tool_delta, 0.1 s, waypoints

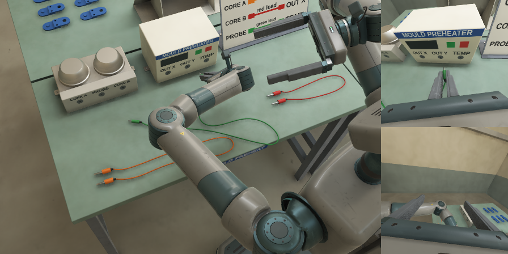R 196 684 602, -95 29 -13, -14 -1 99, 128. L 92 1188 930, -42 70 58, 81 0 59, 11. Base. Camera 1270, 3 86 51, 100 -3 0

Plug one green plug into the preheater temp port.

R500500500500500500500 L502560527483500516489 B500500500
